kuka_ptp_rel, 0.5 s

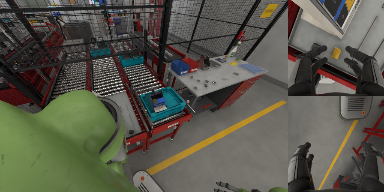R joints 19 -35 58 94 108 162 -1, 355 -292 198, 0 0 -100, 0 100 0, 126, tips 18 -74 147, 18 74 147, -18 74 147, -18 -74 147. L joints 59 -57 72 72 145 88 -83, 198 470 78, -2 27 -96, 100 0 -2, 47, tips 18 32 147, 18 -31 147, -18 -31 147, -18 32 147. Torso joints 832. Base. Head 43 46. Camera 90 55 880, 51 48 -72, 68 -73 0

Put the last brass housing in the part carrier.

L: PTP_REL {A1 -1.73, A2 5.85, A3 0.06, A4 -4.47, A5 -3.84, A6 10.48, A7 15.52}
L: GRIP(47.2)
